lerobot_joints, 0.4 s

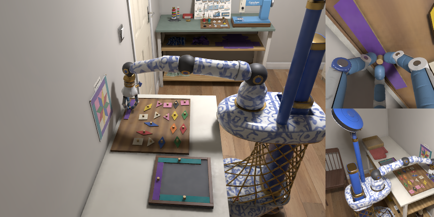R joints -4 76 -35 37 37 68 -135, 733 -76 832, 11 0 -99, -46 89 -5, 15, tips 0 -15 147, 14 8 146, -14 8 146. Torso joints 530. Base. Camera 377 1150 1717, 10 -80 -59, -99 -9 -5
{"j1.pos": -3.5, "j2.pos": 75.9, "j3.pos": -35.0, "j4.pos": 36.9, "j5.pos": 37.4, "j6.pos": 67.6, "j7.pos": -135.4, "grip.pos": 10, "thumb_x.pos": 0.0, "thumb_y.pos": -14.5, "thumb_z.pos": 146.7, "index_x.pos": 13.9, "index_y.pos": 8.2, "index_z.pos": 146.3, "middle_x.pos": -13.7, "middle_y.pos": 7.7, "middle_z.pos": 146.3, "t1.pos": 530.4, "forward.pos": 0.0, "left.pos": 0.0, "turn_left.pos": 0.0}

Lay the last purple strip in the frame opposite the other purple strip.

{"j1.pos": -3.5, "j2.pos": 76.1, "j3.pos": -34.9, "j4.pos": 36.9, "j5.pos": 37.4, "j6.pos": 67.2, "j7.pos": -135.4, "grip.pos": 0, "thumb_x.pos": 0.0, "thumb_y.pos": -7.0, "thumb_z.pos": 144.8, "index_x.pos": 7.4, "index_y.pos": 4.5, "index_z.pos": 144.4, "middle_x.pos": -6.5, "middle_y.pos": 3.6, "middle_z.pos": 144.0, "t1.pos": 530.4, "forward.pos": 0.0, "left.pos": 0.2, "turn_left.pos": 0.0}
